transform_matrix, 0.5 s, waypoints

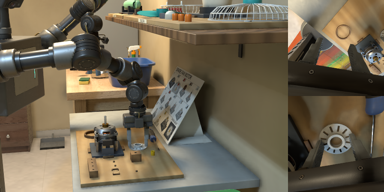R 584 -10 31, 0 0 -100, 94 33 0, 55. L 361 182 282, 1 0 -100, 76 -65 0, 55. Base. Camera 822 -1457 558, -14 96 -22, 99 14 -1
right matrix: -0.328 0.945 0.000 0.584 0.945 0.328 -0.002 -0.010 -0.002 0.000 -1.000 0.031; gripper: 0.055
left matrix: 0.647 0.762 0.006 0.361 0.762 -0.647 0.001 0.182 0.005 0.004 -1.000 0.282; gripper: 0.055
base: 0.000 0.000 0.000

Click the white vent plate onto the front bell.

right gripper: 0.021
